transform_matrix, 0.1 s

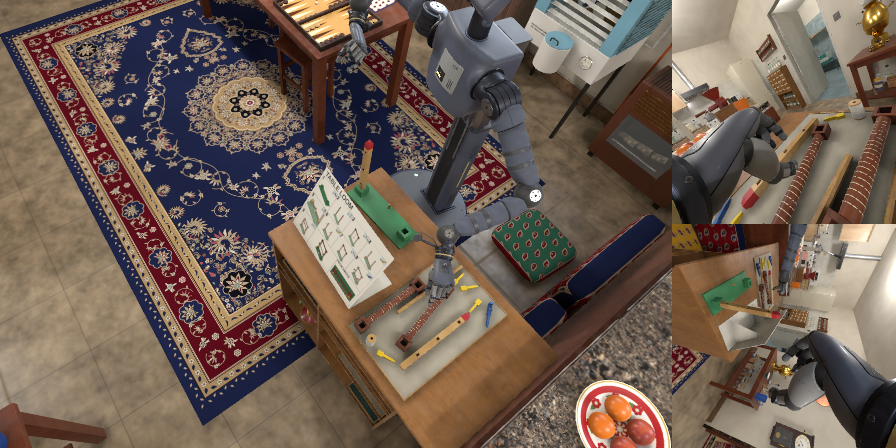R 437 -200 430, 79 21 -57, -26 97 0, 30, tips 15 16 124, 15 78 125, 6 43 74, -10 40 66, -21 39 60. L 479 633 117, 39 38 -84, -38 -77 -52, 21, tips 15 -22 124, 15 -72 126, 7 -44 74, -10 -40 66, -22 -39 60. Base. Camera 1030 949 1499, -23 -44 -87, -91 41 4
right matrix: -0.553 -0.259 0.792 0.437 -0.149 0.966 0.211 -0.200 -0.819 -0.001 -0.573 0.430; gripper: 0.030; thumb: 0.015 0.016 0.124; index: 0.015 0.078 0.125; middle: 0.006 0.043 0.074; ring: -0.010 0.040 0.066; little: -0.021 0.039 0.060
left matrix: 0.838 -0.377 0.394 0.479 -0.521 -0.766 0.376 0.633 0.160 -0.521 -0.839 0.117; gripper: 0.021; thumb: 0.015 -0.022 0.124; index: 0.015 -0.072 0.126; middle: 0.007 -0.044 0.074; ring: -0.010 -0.040 0.066; little: -0.022 -0.039 0.060
base: 0.000 0.000 0.000

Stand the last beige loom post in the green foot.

right gripper: 0.031; thumb: 0.014 0.015 0.124; ring: -0.010 0.040 0.067; little: -0.021 0.039 0.059
left matrix: 0.889 -0.264 0.374 0.487 -0.394 -0.859 0.328 0.670 0.235 -0.439 -0.867 0.113; middle: 0.007 -0.044 0.075; little: -0.021 -0.039 0.059
